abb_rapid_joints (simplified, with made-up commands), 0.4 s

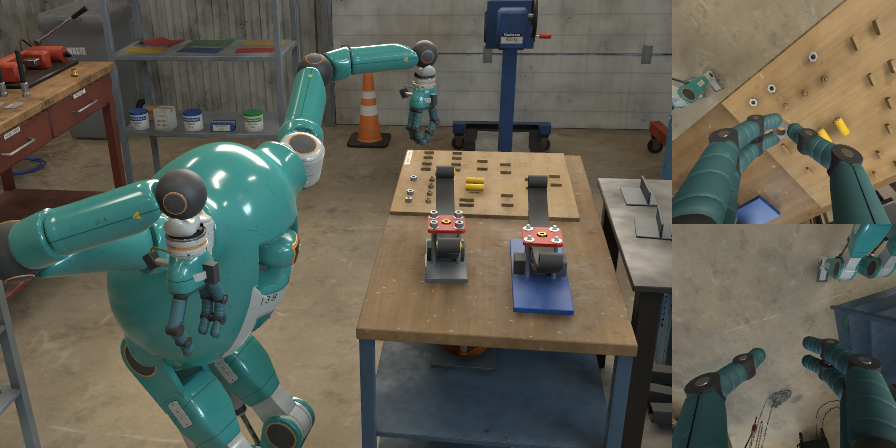R joints 115 136 -63 122 121 -108 -71, 267 -460 233, 0 0 -100, 0 100 0, 40, tips 0 -29 145, 12 28 146, -12 28 146. L joints 95 138 -81 81 -66 91 32, 225 705 178, 0 1 -100, 41 91 1, 5, tips 0 11 145, 12 -10 146, -12 -12 146. Torso joints 383. Base. Camera 917 -1311 886, -40 82 -41, 91 42 -4
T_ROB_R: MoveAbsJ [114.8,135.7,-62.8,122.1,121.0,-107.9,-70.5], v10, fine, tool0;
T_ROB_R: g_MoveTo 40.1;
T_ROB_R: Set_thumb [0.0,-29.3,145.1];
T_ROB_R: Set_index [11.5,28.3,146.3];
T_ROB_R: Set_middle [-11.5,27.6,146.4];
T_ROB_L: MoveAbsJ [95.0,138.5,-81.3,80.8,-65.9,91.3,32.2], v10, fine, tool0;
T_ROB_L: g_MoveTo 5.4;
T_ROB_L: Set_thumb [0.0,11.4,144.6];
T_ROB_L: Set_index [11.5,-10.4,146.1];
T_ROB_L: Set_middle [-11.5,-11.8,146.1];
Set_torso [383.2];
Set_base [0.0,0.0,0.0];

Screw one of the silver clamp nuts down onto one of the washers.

T_ROB_R: MoveAbsJ [114.8,135.7,-62.8,122.1,121.1,-107.8,-70.6], v10, fine, tool0;
T_ROB_R: g_MoveTo 40.8;
T_ROB_R: Set_index [11.5,28.4,146.2];
T_ROB_R: Set_middle [-11.5,27.3,146.5];
T_ROB_L: MoveAbsJ [90.0,130.5,-61.8,83.8,-66.0,100.4,65.5], v300, fine, tool0;
T_ROB_L: g_MoveTo 0.0;
T_ROB_L: Set_thumb [0.0,0.2,139.5];
T_ROB_L: Set_index [11.5,-1.4,142.7];
T_ROB_L: Set_middle [-11.5,-2.4,142.5];
Set_base [-0.1,0.2,0.0];
